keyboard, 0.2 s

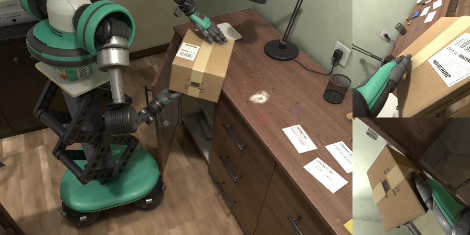R -7 889 1110, 33 -90 27, 71 43 56, 30, tips 56 104 74, 27 145 95, 4 154 101, -18 144 99, -40 123 85. L 87 829 1285, -6 100 2, -95 -6 32, 33, tips 56 -104 74, 27 -146 94, 4 -158 96, -18 -147 95, -40 -123 85. Camera 1764, -2 71 70, 100 3 0

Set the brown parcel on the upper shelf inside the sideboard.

R> f4 s1 j1 x16 thumb -1 0 1 index 0 0 1 middle 0 0 1 L> a4 f5 i1 j2 x14 middle 0 3 3
